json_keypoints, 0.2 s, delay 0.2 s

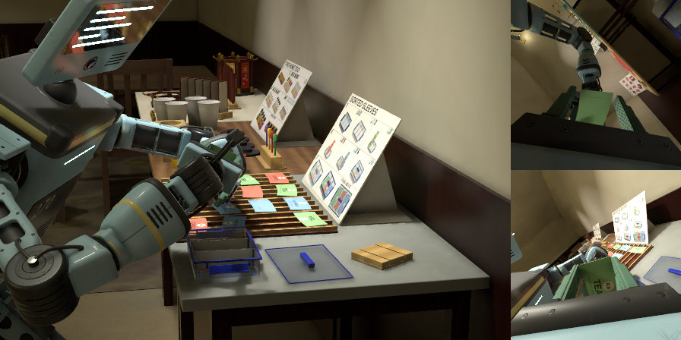R 496 -62 266, 0 100 -1, 89 0 -45, 56. L 454 -52 191, -1 -100 0, 86 -1 -50, 70. Base. Camera 807 -1562 625, -16 96 -25, 99 16 0
{"right": {"points": [495.6, -181.5, 266.6, 461.8, -61.4, 283.2, 529.8, -61.6, 248.7]}, "left": {"points": [454.5, 68.1, 190.4, 492.8, -52.2, 167.8, 414.9, -51.7, 213.3]}, "base": [0.0, 0.0, 0.000]}

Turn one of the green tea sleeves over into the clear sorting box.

{"right": {"points": [496.0, -182.9, 266.9, 463.2, -62.7, 282.7, 529.2, -63.1, 249.1]}, "left": {"points": [454.5, 92.3, 190.8, 491.7, -27.9, 169.1, 415.8, -27.5, 212.1]}, "base": [0.1, 0.0, 0.000]}
